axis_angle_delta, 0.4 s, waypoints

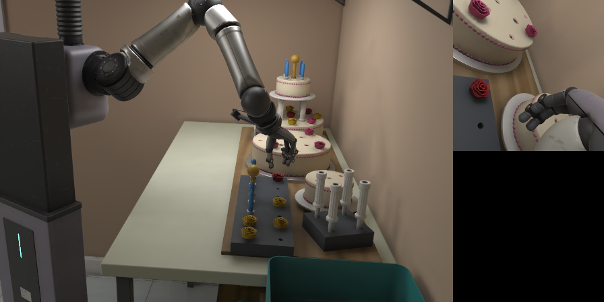R 248 -544 125, 0 1 -100, 91 -41 0, 36, tips 13 15 104, 19 63 105, 5 64 105, -8 33 55. Base. Camera -799 -1044 547, 80 51 -32, 54 -84 3

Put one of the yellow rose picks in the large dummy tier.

position: -6.6 -4.0 -2.9; rotation: -0.02 0.01 -1.00 8.6; gripper: 3.6; thumb: 0.0 0.0 0.0; index: 0.0 0.0 0.0; middle: 0.0 0.0 0.0; ring: 0.0 0.0 0.0
base: 0.0 0.0 0.0
